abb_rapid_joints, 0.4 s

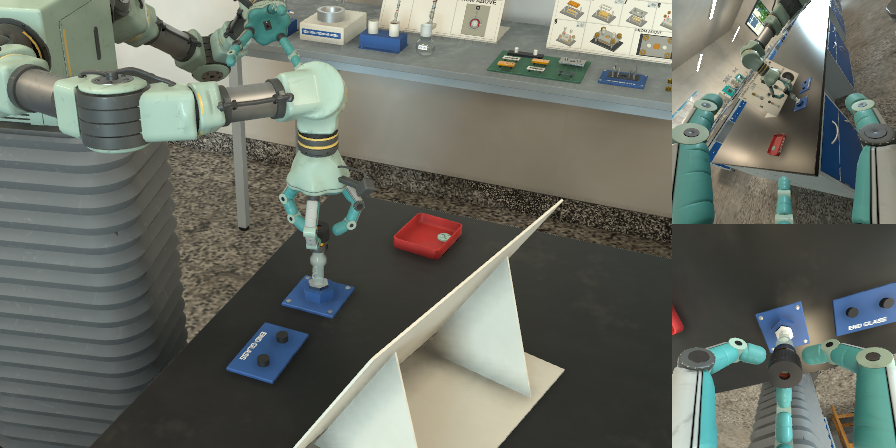R joints 98 39 -99 76 -117 106 -27, 586 -282 114, 0 0 -100, -87 -49 0, 44, tips 0 -30 133, 26 15 132, -26 15 132. L joints 26 48 0 129 -94 74 -149, 415 154 265, 30 -94 -19, -93 -24 -27, 142, tips 0 82 147, 71 -41 147, -71 -41 147. Torso joints 351. Base. Camera 794 -1396 785, -14 86 -50, 99 16 0
T_ROB_R: MoveAbsJ [97.6,39.1,-98.5,76.2,-117.3,106.1,-26.7], vmax, fine, tool0;
T_ROB_R: g_MoveTo 44.1;
T_ROB_R: Set_thumb [0.0,-30.0,132.7];
T_ROB_R: Set_index [25.8,14.8,132.2];
T_ROB_R: Set_middle [-26.5,15.0,132.3];
T_ROB_L: MoveAbsJ [26.0,47.9,-0.1,129.3,-93.6,74.3,-149.3], vmax, fine, tool0;
T_ROB_L: g_MoveTo 142.1;
T_ROB_L: Set_thumb [0.0,82.0,146.6];
T_ROB_L: Set_index [71.1,-41.0,146.5];
T_ROB_L: Set_middle [-71.1,-41.0,146.5];
Set_torso [351.3];
Set_base [0.0,0.0,0.0];

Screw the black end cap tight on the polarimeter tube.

T_ROB_R: MoveAbsJ [101.0,38.6,-104.8,76.4,-111.5,101.5,-85.2], vmax, fine, tool0;
T_ROB_R: Set_thumb [0.0,-30.1,132.2];
T_ROB_R: Set_index [26.0,15.1,132.1];
T_ROB_R: Set_middle [-26.2,14.8,132.2];
Set_base [0.0,0.1,0.0];
